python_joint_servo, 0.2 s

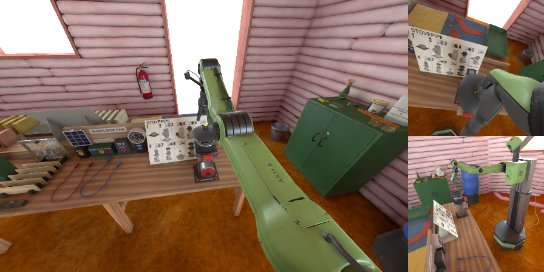R joints 89 4 29 -110 28, 685 -187 417, -38 32 -87, 75 -44 -49, 39, tips 15 -13 123, 20 42 63, 5 40 64, -12 103 122. Torso joints 721. Base. Head -18 36. Camera 134 -27 732, 77 -24 -59, -30 -95 0
arm.servo_j([1.555, 0.076, 0.510, -1.914, 0.497])
arm.gripper.move(0.039)
arm.move_thumb(0.015, -0.013, 0.123)
arm.move_index(0.020, 0.042, 0.063)
arm.move_middle(0.005, 0.040, 0.064)
arm.move_ring(-0.012, 0.103, 0.122)
torso.move(0.721)
base.move(0.000, 0.000, 0.000)
head.move(-0.306, 0.628)

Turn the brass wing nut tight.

arm.servo_j([1.566, 0.071, 0.482, -1.895, 0.025])
arm.gripper.move(0.038)
arm.move_thumb(0.015, -0.012, 0.123)
arm.move_index(0.020, 0.041, 0.064)
